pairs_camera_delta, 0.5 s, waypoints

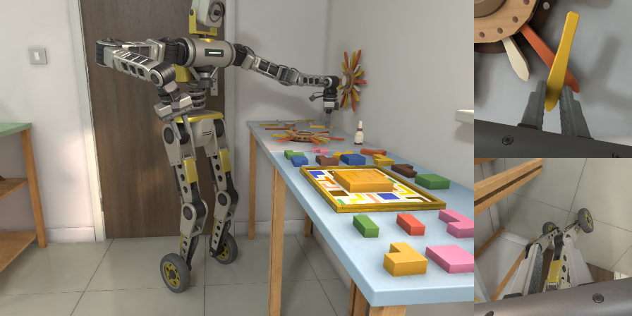R -181 -84 1114, 20 80 57, -82 45 -35, 28. L 449 -162 1644, -1 97 26, 27 -25 93, 18. Base. Camera 1145, 0 -97 -26

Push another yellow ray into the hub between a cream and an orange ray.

R: position x=+1 y=+0 z=+0 rotation rx=-0.1 ry=-0.2 rz=+0.0 | L: position x=+22 y=+22 z=-65 rotation rx=+0.0 ry=-13.6 rz=-3.9 grip=-10 | base forward=+0 left=+0 turn_left=+0.1
